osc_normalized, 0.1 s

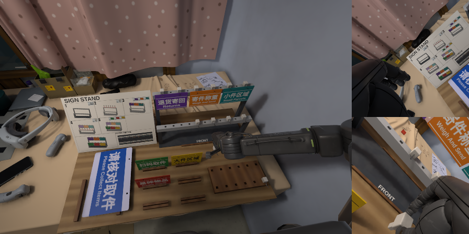R 451 -234 195, 0 -11 -99, 100 0 0, 8, tips 13 24 104, 13 52 106, 6 38 53, -8 36 48, -18 35 43. L 266 385 582, 0 0 -100, -100 0 0, 81, tips 13 10 103, 18 -89 104, 3 -90 105, -11 -90 102, -24 -88 86. Base. Head -8 50. Camera 128 -11 821, 64 -9 -77, -14 -99 0

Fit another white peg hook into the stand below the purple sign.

[0.086, 0.117, 0.044, 0.000, 0.000, 0.000, 1.00, 0.000, 0.000, 0.000, 0.000, 0.000, 0.000, 0.000, 0.000, 0.000, 0.000, 0.000, 0.000, 0.000, 0.000, 0.000, 0.000, 0.000, 0.000, 0.000, 0.000, 0.000, -1.00, 0.000, 0.000, 0.000, 0.000, 0.000, 0.000, 0.000, 0.000, 0.000, 0.000, 0.000, 0.000, 0.000, 0.000, 0.000, 0.000, 0.000, 0.000, 0.000, 0.000]
